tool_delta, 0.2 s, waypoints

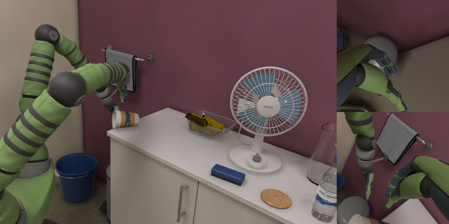R -182 508 1364, 3 95 31, -3 -31 95, 7, tips 15 28 147, 23 50 144, 6 51 144. L -200 712 1504, 50 61 -61, -6 -68 -73, 71, tips 15 2 145, 23 -84 144, 6 -84 143. Camera 1429, 3 38 93, 100 -7 0

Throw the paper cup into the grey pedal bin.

R492488496507504489504t500498500i500506500m500505500 L452452507498507473499t500500500m500501500
